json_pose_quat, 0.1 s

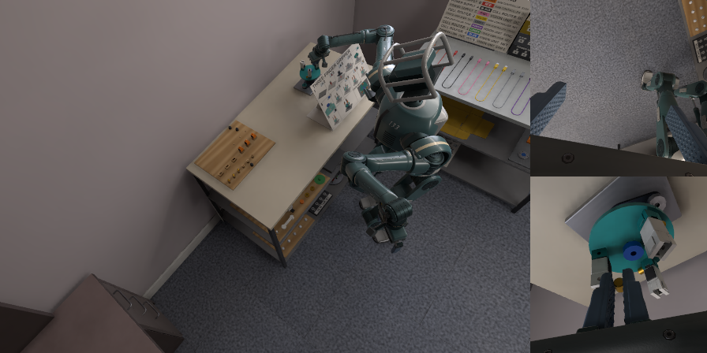R 238 -668 173, 12 -41 -91, 97 25 1, 11. L 314 475 379, 0 0 -100, 0 -100 0, 110. Base. Camera 650 829 1548, 2 -52 -85, -97 21 -15
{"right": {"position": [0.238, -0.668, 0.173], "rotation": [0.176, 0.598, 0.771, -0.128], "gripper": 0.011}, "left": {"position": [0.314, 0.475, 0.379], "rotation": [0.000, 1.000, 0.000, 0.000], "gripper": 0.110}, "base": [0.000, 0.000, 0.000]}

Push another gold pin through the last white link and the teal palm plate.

{"right": {"position": [0.236, -0.660, 0.156], "rotation": [0.175, 0.598, 0.772, -0.128], "gripper": 0.007}}
